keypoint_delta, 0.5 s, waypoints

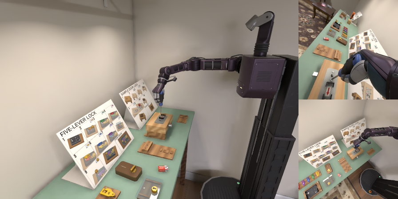R 67 417 1028, 9 99 -6, -66 2 -75, 20, tips 11 20 104, 20 53 105, 6 52 105, -8 36 47, -18 35 43. Base. Camera 652, -1 37 93, 100 2 0

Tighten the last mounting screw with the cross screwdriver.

R510504509485501459487501518t501516496i499489496m500492497r500499500l501499501 B500500500
